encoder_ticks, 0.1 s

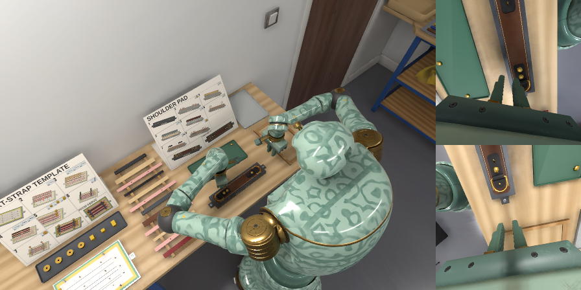R joints 74 43 -86 125 -145 109 137, 362 -151 101, 0 1 -100, 100 -1 0, 18. L joints 72 36 -86 112 103 -103 -9, 396 119 72, -3 -5 -100, -89 45 1, 18. Torso joints 351. Base. Camera -77 474 1277, 44 -32 -84, -62 -78 -3
2887,2535,1074,3465,396,3293,3602,18,2869,2456,1068,3322,3217,875,1950,18,351,0,0,2048

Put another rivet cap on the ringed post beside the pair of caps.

2887,2535,1074,3465,396,3293,3602,18,2853,2474,1134,3192,3253,941,1844,18,351,0,0,2048
